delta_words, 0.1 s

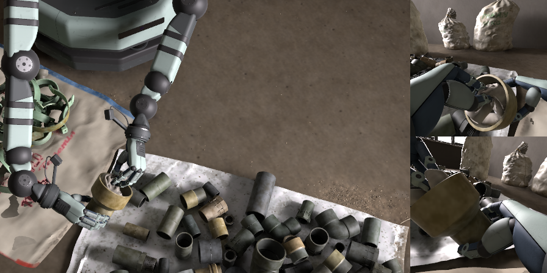R -166 1512 650, 69 67 25, 54 -26 -80, 61, tips 13 4 104, 17 77 105, 3 78 105, -10 71 102. L -121 1442 698, -59 62 -52, -51 21 83, 1, tips 13 -28 105, 18 -42 106, 3 -43 106, -11 -39 102. Camera 1555, 6 86 50, 100 -7 0

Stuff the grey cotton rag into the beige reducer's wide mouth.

R right 0 tipaway 0 close 15t503528496i499482499m500490499r500500500 L right 1 up 1 close 1t503470485i498517492m501510494r500500500
